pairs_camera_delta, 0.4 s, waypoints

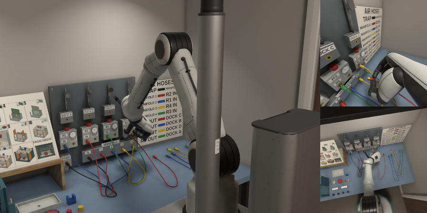R -148 155 1600, -43 72 55, 69 -13 71, 0, tips 24 52 154, 26 78 157, 9 64 89, -15 62 79, -32 60 72. Base. Camera 689, -1 -97 -25

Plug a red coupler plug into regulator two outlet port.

position x=-89 y=+11 z=-48 rotation rx=-2.8 ry=+9.8 rz=+3.5 thumb thumb_x=+2 thumb_y=+12 thumb_z=-5 index index_x=+2 index_y=-12 index_z=-7 middle middle_x=+0 middle_y=-1 middle_z=+0 ring ring_x=+0 ring_y=+0 ring_z=+0 little little_x=+1 little_y=-1 little_z=+0 | base forward=+0 left=+0 turn_left=+0.0
